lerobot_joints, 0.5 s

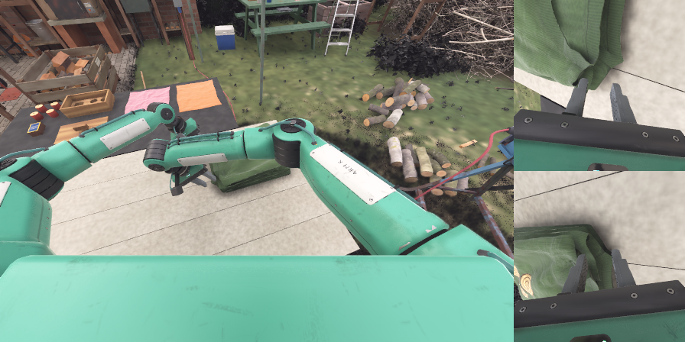R joints 78 -21 -100 68 72 -106 71, 480 187 72, 15 -43 -89, -29 84 -46, 35. L joints 65 48 -74 85 91 -64 -130, 676 251 69, 14 -43 -89, -30 84 -45, 33. Torso joints 645. Base. Head 0 54. Camera 129 3 626, 58 0 -81, 0 -100 0
{"right_j1.pos": 77.8, "right_j2.pos": -20.8, "right_j3.pos": -100.2, "right_j4.pos": 68.2, "right_j5.pos": 72.3, "right_j6.pos": -106.2, "right_j7.pos": 70.8, "right_grip.pos": 32, "left_j1.pos": 65.4, "left_j2.pos": 47.9, "left_j3.pos": -74.4, "left_j4.pos": 84.7, "left_j5.pos": 91.1, "left_j6.pos": -64.2, "left_j7.pos": -130.1, "left_grip.pos": 30, "t1.pos": 644.5, "forward.pos": 0.0, "left.pos": 0.0, "turn_left.pos": 0.0, "pan.pos": 0.0, "tilt.pos": 54.1}

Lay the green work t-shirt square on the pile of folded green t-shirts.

{"right_j1.pos": 79.7, "right_j2.pos": -17.9, "right_j3.pos": -93.4, "right_j4.pos": 73.4, "right_j5.pos": 75.3, "right_j6.pos": -102.1, "right_j7.pos": 72.2, "right_grip.pos": 32, "left_j1.pos": 72.6, "left_j2.pos": 48.2, "left_j3.pos": -77.5, "left_j4.pos": 87.0, "left_j5.pos": 86.8, "left_j6.pos": -76.1, "left_j7.pos": -124.1, "left_grip.pos": 30, "t1.pos": 643.7, "forward.pos": 0.0, "left.pos": 0.0, "turn_left.pos": 0.0, "pan.pos": 0.0, "tilt.pos": 53.9}
